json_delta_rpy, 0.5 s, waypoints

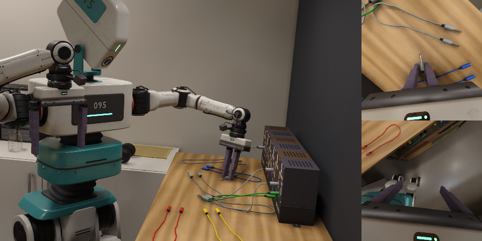R 280 -220 244, 0 0 -100, 0 -100 0, 128. L 261 563 15, -1 -21 -98, -100 1 0, 22. Base. Camera 1340 -817 552, -69 70 -18, 70 71 6

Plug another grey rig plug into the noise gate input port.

{"right": {"position": {"x": -0.1, "y": 0.0, "z": 0.0}}, "left": {"position": {"x": 0.0, "y": 0.0, "z": -1.1}, "rotation": {"roll": 0.1, "pitch": 0.0, "yaw": 0.0}, "grip": 0.00}, "base": {"forward": -0.1, "left": -0.1, "turn_left": 0.0}}
